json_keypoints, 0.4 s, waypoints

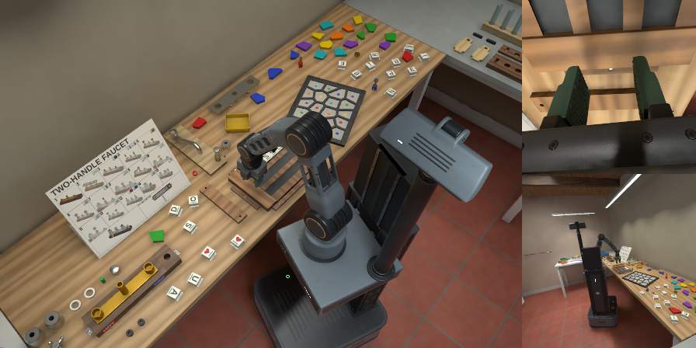R 170 -320 86, 0 -1 -100, -47 88 -1, 45. Base. Camera 520 523 1419, -24 -52 -82, -90 43 -1
{"arm": {"points": [169.7, -319.2, 205.8, 185.0, -349.2, 86.1, 154.3, -291.8, 85.5]}, "base": [0.0, 0.0, 0.000]}

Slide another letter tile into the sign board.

{"arm": {"points": [285.4, -233.8, 205.6, 303.8, -261.4, 85.7, 269.1, -206.3, 85.4]}}
